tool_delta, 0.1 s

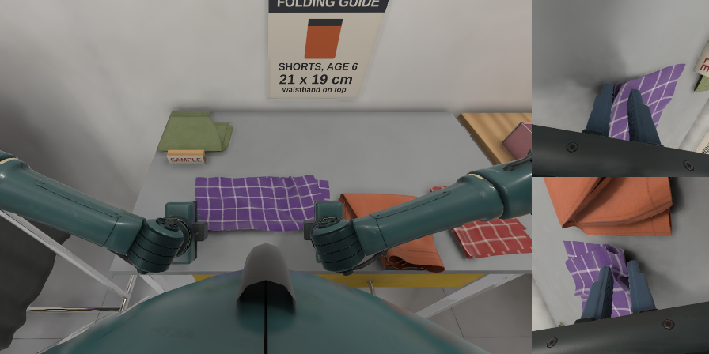R 128 507 292, 12 77 62, 0 63 -78, 18. L -158 509 290, 0 79 61, -1 -61 79, 18. Base. Head 0 50. Camera 1313, 0 76 64, 100 0 0

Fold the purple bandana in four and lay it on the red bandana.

R501505499500501499500 L500496498499501500500 B500500500
